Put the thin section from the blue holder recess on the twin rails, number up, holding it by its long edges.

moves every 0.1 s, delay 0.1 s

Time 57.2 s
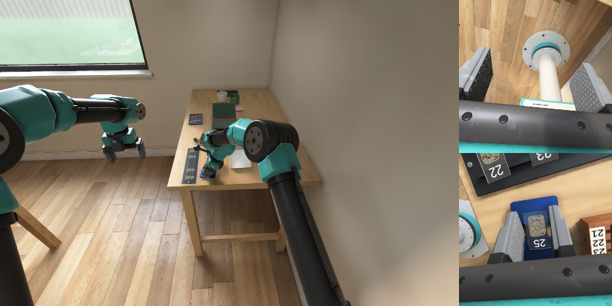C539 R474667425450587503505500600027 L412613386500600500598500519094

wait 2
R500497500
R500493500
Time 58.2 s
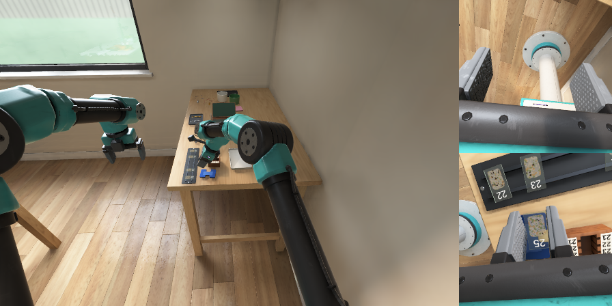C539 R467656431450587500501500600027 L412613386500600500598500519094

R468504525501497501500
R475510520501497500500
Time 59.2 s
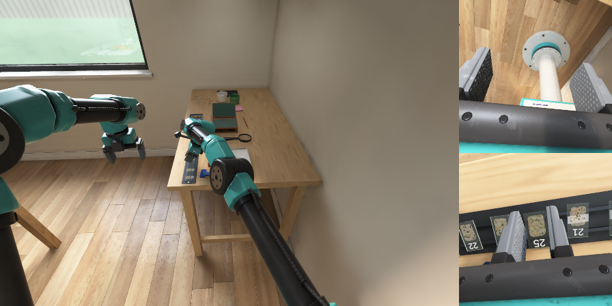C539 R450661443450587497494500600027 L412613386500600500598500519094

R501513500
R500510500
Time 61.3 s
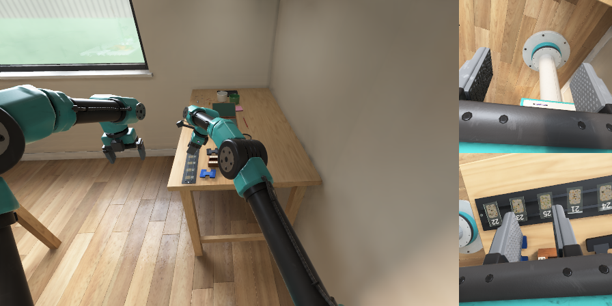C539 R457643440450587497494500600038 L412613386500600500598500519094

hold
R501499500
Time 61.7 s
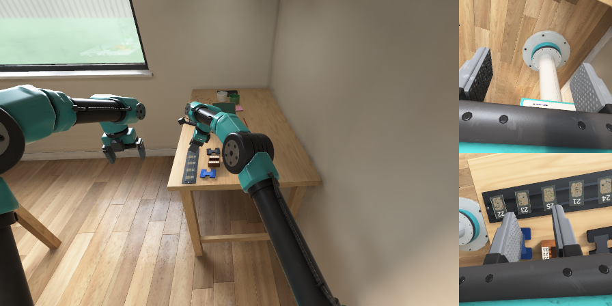C539 R459640439450587497494500600038 L412613386500600500598500519094

hold
hold
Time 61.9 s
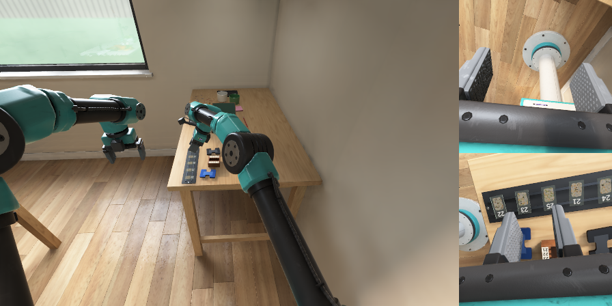C539 R459640439450587497494500600038 L412613386500600500598500519094

hold
hold
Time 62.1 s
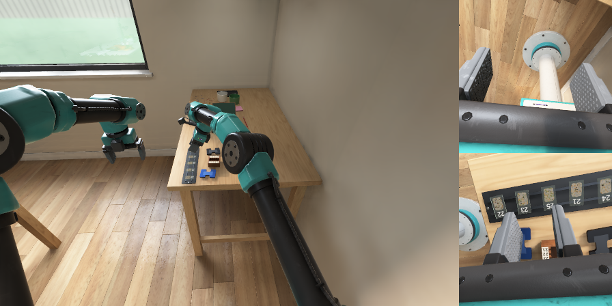C539 R459640439450587497494500600038 L412613386500600500598500519094

hold
hold
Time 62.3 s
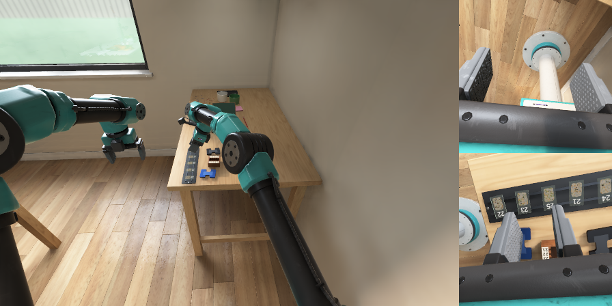C539 R459640439450587497494500600038 L412613386500600500598500519094

done
